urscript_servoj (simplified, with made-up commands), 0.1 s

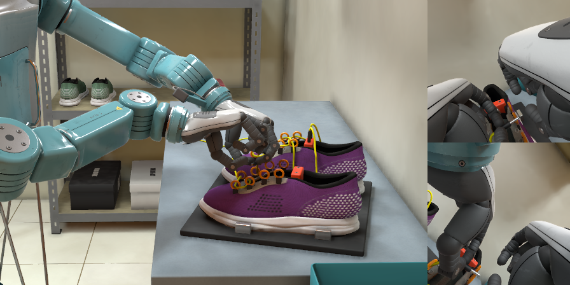R joints 63 20 -77 98 -16 -65 79, 621 -13 144, 64 10 -76, 75 14 65, 7, tips 17 31 107, 18 63 108, 7 43 74. L joints 63 25 -67 95 18 -57 81, 618 29 116, 26 -41 -88, -97 -8 -25, 0, tips 18 -37 106, 20 -53 108, 6 -45 63. Torso joints 285. Base. Camera 834 -1166 555, -23 92 -31, 97 24 1
right: servoj([1.1026, 0.3570, -1.3383, 1.7122, -0.2843, -1.1318, 1.3711])
right: rq_move(236)
right: set_thumb([0.017, 0.031, 0.107])
right: set_index([0.018, 0.063, 0.108])
right: set_middle([0.007, 0.043, 0.074])
left: servoj([1.0996, 0.4360, -1.1622, 1.6528, 0.3081, -0.9987, 1.4081])
left: rq_move(255)
left: set_thumb([0.018, -0.037, 0.106])
left: set_index([0.020, -0.053, 0.108])
left: set_middle([0.006, -0.045, 0.063])
set_torso([0.285])
set_base([0.000, 0.000, 0.0000])

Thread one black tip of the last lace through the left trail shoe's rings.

right: servoj([1.0414, 0.3998, -1.2795, 1.6974, -0.3530, -0.9775, 1.5203])
right: rq_move(237)
right: set_thumb([0.017, 0.031, 0.106])
left: servoj([1.1661, 0.3799, -1.2192, 1.6302, 0.2656, -1.1557, 1.3690])
left: set_thumb([0.019, -0.046, 0.101])
left: set_index([0.021, -0.043, 0.102])
